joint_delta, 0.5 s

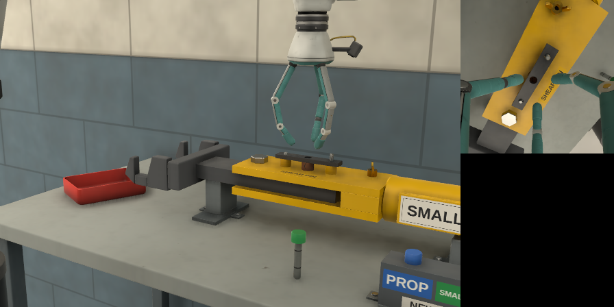R joints 97 35 -117 72 -77 70 33, 621 -187 192, 0 0 -100, -100 0 0, 48, tips 0 -30 199, 26 15 200, -26 15 200. Torso joints 483. Base. Camera -342 -616 420, 82 52 -24, 53 -85 1

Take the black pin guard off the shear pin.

R483495501489496489491488t500506499i492495498m508495498 T501 B500500500
